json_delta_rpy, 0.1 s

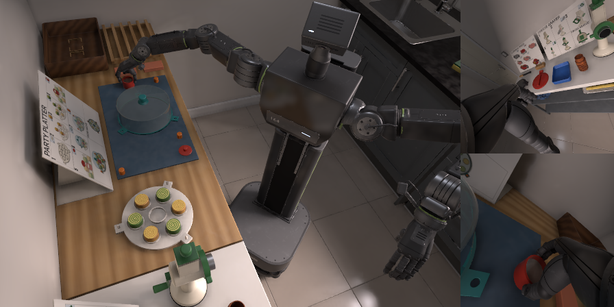R 90 -807 41, 0 0 -100, 53 -84 0, 46, tips 12 10 105, 20 68 105, 5 68 105, -8 33 49, -18 34 44. L 416 400 312, 0 0 -100, -100 0 0, 81, tips 13 10 103, 18 -89 104, 3 -90 105, -11 -90 102, -24 -88 86. Base. Camera 919 171 1062, -56 -28 -78, -52 85 8

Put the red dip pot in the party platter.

{"right": {"position": {"x": 1.4, "y": 0.9, "z": 10.7}, "rotation": {"roll": 0.0, "pitch": 0.0, "yaw": 0.2}, "grip": 0.39, "ring": {"ring_x": 0.1, "ring_y": 1.0, "ring_z": -0.6}}, "left": {"position": {"x": 0.1, "y": -0.3, "z": 0.0}}}
